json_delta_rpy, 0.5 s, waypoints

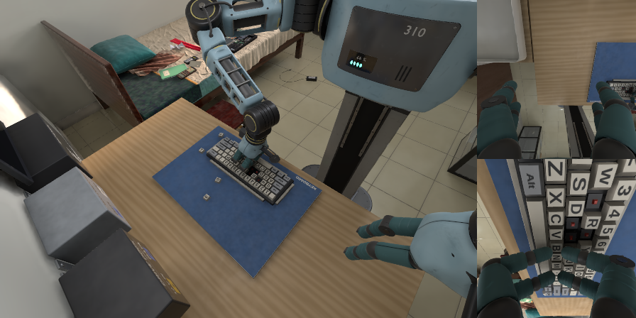R 371 -206 33, 0 -25 -97, 100 0 0, 10, tips 19 -12 109, 19 14 109, -19 9 108, -19 -9 108. L 524 212 296, 0 0 -100, 0 -100 0, 112, tips 19 66 131, 19 -66 131, -19 -66 131, -19 66 131. Base. Camera 682 110 606, -40 -47 -79, -68 73 -9

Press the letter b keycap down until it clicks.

{"right": {"position": {"x": 0.0, "y": -0.3, "z": 4.8}, "grip": 0.00, "thumb": {"thumb_x": 0.0, "thumb_y": 4.9, "thumb_z": 0.0}, "index": {"index_x": 0.0, "index_y": -6.7, "index_z": -0.1}, "middle": {"middle_x": 0.0, "middle_y": -2.8, "middle_z": 1.1}, "ring": {"ring_x": 0.0, "ring_y": 3.2, "ring_z": 1.1}}, "left": {"position": {"x": -0.3, "y": -0.1, "z": 0.2}}, "base": {"forward": -0.1, "left": -0.1, "turn_left": 0.0}}
